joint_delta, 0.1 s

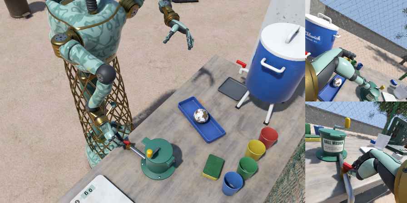R joints 90 -5 -14 115 6 82 60, 400 -225 47, 51 31 -80, 72 -66 20, 3, tips 15 28 104, 17 45 105, 4 43 104. L joints 164 62 24 139 23 26 -4, 417 113 390, 38 -87 -31, -92 -40 1, 81, tips 13 10 103, 18 -89 104, 3 -89 105. Torso joints 793. Camera 915 -626 1083, -42 49 -76, 76 65 0

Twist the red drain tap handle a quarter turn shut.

R493520424462355503518497t502532483i498478487m500494496 L498500500498499499500500
